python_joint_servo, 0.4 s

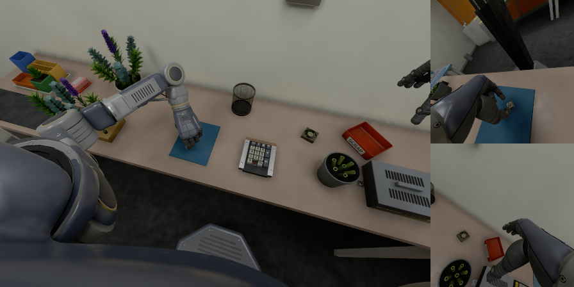R joints 59 81 -52 98 65 -96 25, 517 -313 1164, 0 0 -100, 100 0 0, 96, tips 15 -12 123, 21 106 124, 4 106 125, -13 107 122, -28 104 102. L joints 51 62 -85 77 97 -103 -111, 401 221 897, 0 -1 -100, 76 65 -1, 9, tips 15 -29 124, 16 -64 126, 6 -43 73, -10 -40 66, -21 -39 59. Torso joints 623. Base. Head 17 59. Camera 99 20 1468, 49 15 -86, 30 -95 0
right.servo_j([1.036, 1.408, -0.900, 1.704, 1.134, -1.681, 0.440])
right.gripper.move(0.096)
right.move_thumb(0.015, -0.012, 0.123)
right.move_index(0.021, 0.106, 0.124)
right.move_middle(0.004, 0.106, 0.125)
right.move_ring(-0.013, 0.107, 0.122)
right.move_little(-0.028, 0.104, 0.102)
left.servo_j([0.896, 1.091, -1.485, 1.352, 1.690, -1.791, -1.930])
left.gripper.move(0.009)
left.move_thumb(0.015, -0.029, 0.124)
left.move_index(0.016, -0.064, 0.126)
left.move_middle(0.006, -0.043, 0.073)
left.move_ring(-0.010, -0.040, 0.066)
left.move_little(-0.021, -0.039, 0.059)
torso.move(0.623)
base.move(0.000, 0.000, 0.000)
head.move(0.303, 1.026)

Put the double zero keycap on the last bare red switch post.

left.servo_j([0.888, 1.091, -1.488, 1.345, 1.684, -1.792, -1.933])
left.gripper.move(0.010)
left.move_thumb(0.015, -0.029, 0.125)
left.move_index(0.015, -0.064, 0.126)
left.move_middle(0.006, -0.044, 0.074)
base.move(0.000, 0.000, -0.001)
head.move(0.302, 1.025)
